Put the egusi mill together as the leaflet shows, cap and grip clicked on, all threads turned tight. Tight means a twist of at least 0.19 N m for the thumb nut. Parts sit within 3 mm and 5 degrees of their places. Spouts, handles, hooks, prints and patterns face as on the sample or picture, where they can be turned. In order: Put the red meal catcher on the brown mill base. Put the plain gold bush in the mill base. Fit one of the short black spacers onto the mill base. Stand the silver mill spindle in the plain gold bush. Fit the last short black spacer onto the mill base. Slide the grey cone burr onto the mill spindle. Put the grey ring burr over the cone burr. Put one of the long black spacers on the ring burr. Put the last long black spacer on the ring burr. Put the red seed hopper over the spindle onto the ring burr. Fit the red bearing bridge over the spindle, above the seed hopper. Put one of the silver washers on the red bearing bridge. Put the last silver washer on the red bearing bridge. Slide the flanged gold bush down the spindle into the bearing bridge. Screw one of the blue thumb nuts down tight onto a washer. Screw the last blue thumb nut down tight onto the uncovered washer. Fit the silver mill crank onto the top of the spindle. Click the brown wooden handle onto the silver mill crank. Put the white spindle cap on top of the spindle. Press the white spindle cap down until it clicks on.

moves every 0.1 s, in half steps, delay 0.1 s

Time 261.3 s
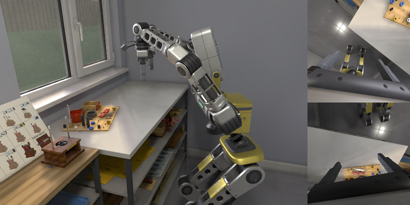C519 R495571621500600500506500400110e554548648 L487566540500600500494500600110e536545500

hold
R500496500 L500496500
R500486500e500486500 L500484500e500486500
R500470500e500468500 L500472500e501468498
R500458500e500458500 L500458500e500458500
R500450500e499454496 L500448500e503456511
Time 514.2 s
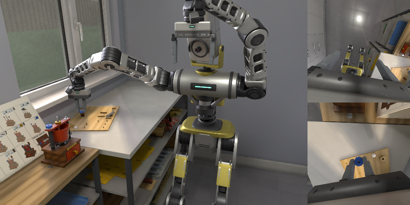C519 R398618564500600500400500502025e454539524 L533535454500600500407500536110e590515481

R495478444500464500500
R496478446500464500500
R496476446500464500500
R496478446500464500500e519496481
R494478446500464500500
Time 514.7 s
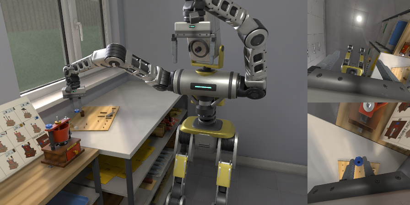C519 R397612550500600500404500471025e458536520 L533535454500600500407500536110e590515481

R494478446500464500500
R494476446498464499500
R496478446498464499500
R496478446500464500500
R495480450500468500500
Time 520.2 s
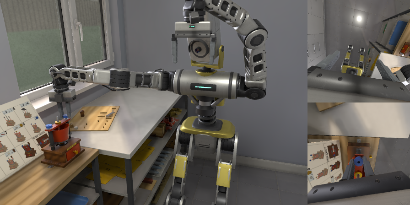C519 R394607521500600500596500472025e463559502 L533535454500600500407500536110e590515481

R498502499499608502500
R498502499499608502500
R498502499499608502500
R498502499499606502500
R498502499499600502500
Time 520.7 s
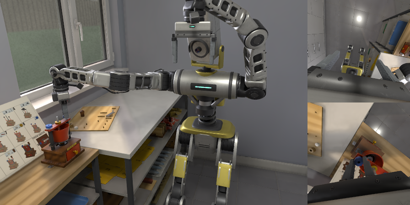C519 R394607521500600500527500404025e462562502 L533535454500600500407500536110e590515481

R498502499499564502500
hold
hold
hold
R497502501501500503510
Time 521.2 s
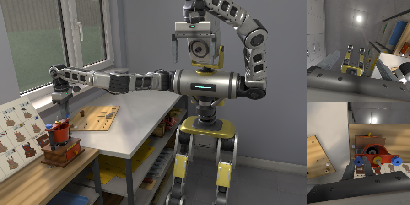C519 R394607521500600500489500401025e462562502 L533535454500600500407500536110e590515481

hold
hold
hold
R503498499500492500500
R503498499498476499500
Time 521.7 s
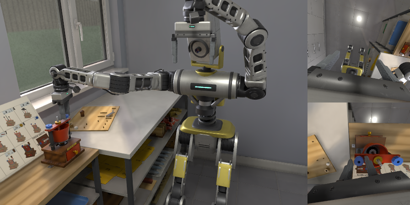C519 R393608521499600500490500401035e463562502 L533535454500600500407500536110e590515481

R501498498499450497500
R500498500501418498500
R500500500500398500500e504484501
R500500500499392502500
R500500500499390502500
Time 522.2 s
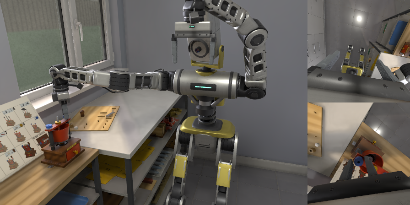C519 R394607521500600500554500416035e463560502 L533535454500600500407500536110e590515481

R500500500502390501500
R500500500502390501500
R500500500500390500500
R500500500500392500500
R500500500500392500500
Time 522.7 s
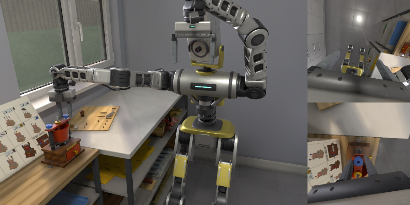C519 R394607521500600500600500503035e463557502 L533535454500600500407500536110e590515481

R500500500500390500500
R500500500500390500500
R500500500500390500500
R500500500500390500500
R500500500500392500500
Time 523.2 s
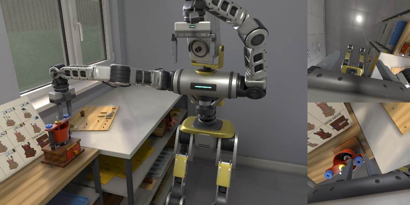C519 R394607521500600500548500587035e463554503 L533535454500600500407500536110e590515481

R500500500500392500500e504478508
R500500500499390502500
R500498500500390500500
R500500500500390500500
R500500500500390500500
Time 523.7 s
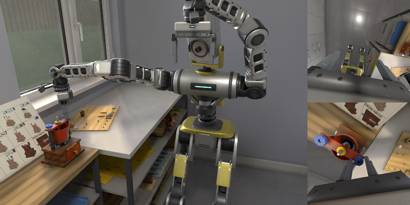C519 R394607521500600500441500581035e464548506 L533535454500600500407500536110e590515481

R500500500500392500500
R500500500500392500500
R499500502500390500500
R499500502500390500500
R500500500500392500500
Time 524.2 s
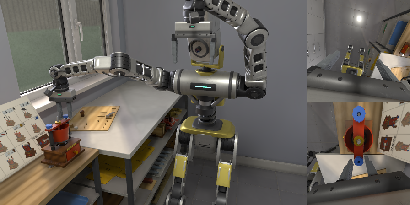C519 R394607521500600500400500491035e464543509 L533535454500600500407500536110e590515481

R501500498500392500500
R500500500500416500500
R500500500500458500500
hold
hold
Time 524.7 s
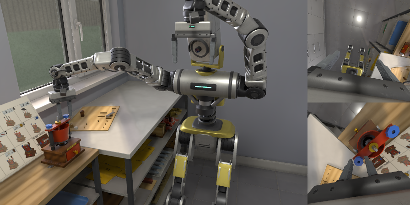C519 R394607521500600500422500437035e464539511 L533535454500600500407500536110e590515481

R500500500500502500485
hold
R500500500500500500500
R500500500500500500492
R500500500500500500492
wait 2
R500500500500544500500
R500500500500588500500
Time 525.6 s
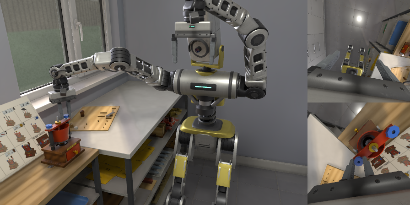C519 R394607521500600500420500440025e464540511 L533535454500600500407500536110e590515481

R500500500500602500500
R500500500500602500500
R500500500500604500500
R500500500500606500500
R500500500500604500500
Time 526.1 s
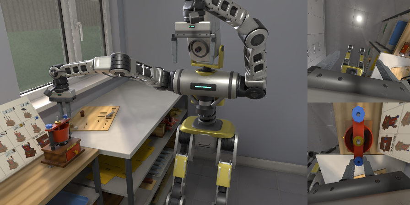C519 R393607521500600500403500522025e464545508 L533535454500600500407500536110e590515481

R500500500500604500500
R502500501500604500500
R502500501500604500500
R502500501500604500500
R502500501500604500500
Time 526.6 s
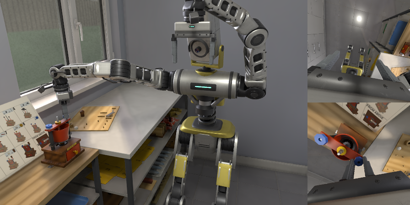C519 R393608521500600500465500594025e464550505 L532535454500600500407500536110e590515481

R502500501500604500500
R502500501500604500500
R502500501500604500500
R500500500500604500500
R500500500500606500500
